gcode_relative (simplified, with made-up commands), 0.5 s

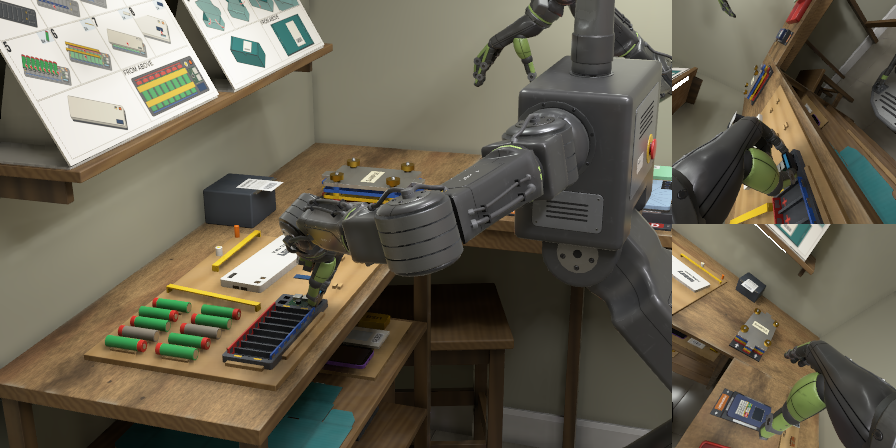R 266 -380 267, 0 0 -100, 100 0 0, 96, tips 15 -12 123, 21 106 124, 4 106 125, -13 107 122, -28 104 102. L 390 244 42, 31 -11 -95, -6 99 -13, 13, tips 15 -27 124, 16 -65 125, 7 -45 63, -10 -43 56, -22 -42 51. Base. Camera -307 1585 721, 41 -84 -35, -90 -43 -3

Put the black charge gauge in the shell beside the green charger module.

T1 G91 G1 X-0.4 Y0.0 Z0.1
T2 G91 G1 X-2.0 Y1.6 Z-1.2 A2.1 B6.3 C0.1 S0.0
